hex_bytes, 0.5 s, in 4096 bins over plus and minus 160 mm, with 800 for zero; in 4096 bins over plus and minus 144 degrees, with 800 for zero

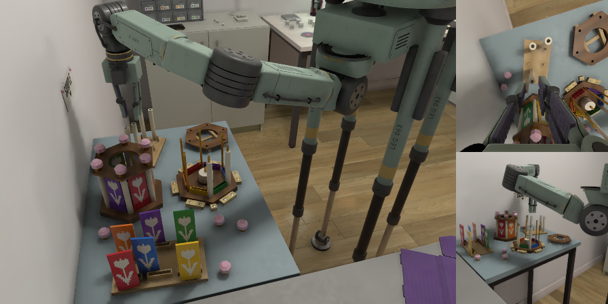R -271 455 825, 0 100 0, 100 0 -2, 24. Base. Camera 617, 0 59 81, 100 1 0

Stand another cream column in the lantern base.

80E7FD8627FE7FC806CDC800800800
